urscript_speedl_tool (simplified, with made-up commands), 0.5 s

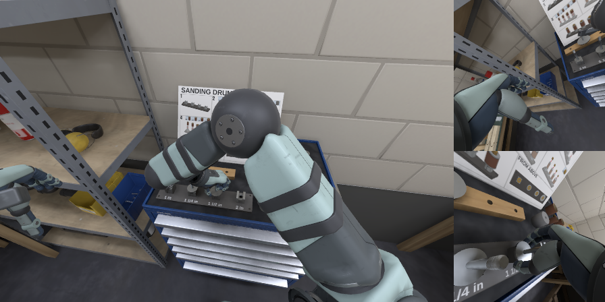R -34 499 337, 4 100 -7, 86 0 51, 37, tips 12 13 105, 20 62 105, 6 62 106, -8 36 47. L -318 276 156, 0 100 1, 39 1 -92, 81, tips 13 10 103, 18 -89 104, 3 -89 105, -11 -90 102. Base. Camera 548, 0 68 73, 100 0 0

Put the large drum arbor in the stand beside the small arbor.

right: speedl(in_tool([-0.001, -0.001, 0.000, 0.01, 0.01, -0.04]), a=5)
right: rq_move(131)
right: set_thumb([-0.001, -0.023, 0.003])
right: set_index([0.001, 0.009, 0.002])
right: set_middle([0.000, 0.014, 0.002])
right: set_ring([0.000, 0.000, 0.000])
left: speedl(in_tool([0.000, 0.000, 0.000, 0.00, 0.00, 0.00]), a=5)
left: rq_move(0)
left: set_thumb([0.000, 0.000, 0.000])
left: set_index([0.000, 0.000, 0.000])
left: set_middle([0.000, 0.000, 0.000])
left: set_ring([0.000, 0.000, 0.000])
set_base([0.000, 0.000, 0.000])
